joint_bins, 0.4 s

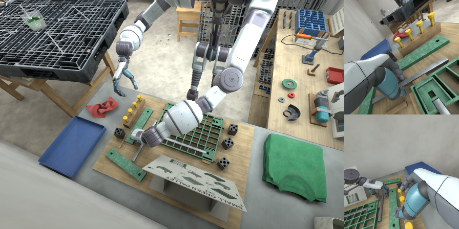R joints -11 47 14 125 48 -47 62, 543 -370 992, 34 62 -71, 88 -47 0, 62, tips 21 17 153, 30 99 155, 6 100 154. L joints 71 -2 -75 39 94 -58 -66, 756 -207 809, 0 0 -100, 4 100 0, 22, tips 21 -37 153, 30 -80 155, 5 -79 154. Torso joints 555. Base. Camera 1027 136 1726, -48 -23 -85, -37 93 -5

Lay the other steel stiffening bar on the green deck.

128 128 128 128 128 128 128 133 128 128 128 128 128 128 128 128 128 128 128 128 128 128 128 128 21 128 126 128 128 133 128 128 133 128 128 128 128 128
